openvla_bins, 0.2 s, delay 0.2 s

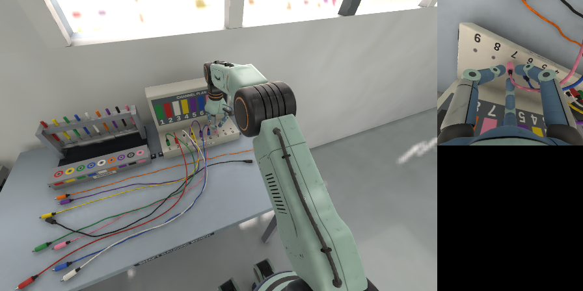R -12 -93 826, 0 69 73, -96 19 -19, 20, tips 0 -17 145, 16 9 145, -15 9 146. Base. Camera 631, 0 -69 -73

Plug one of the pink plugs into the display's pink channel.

128 128 128 128 128 128 16 128 131 128 126 127 128 130 127 128 128 128 128
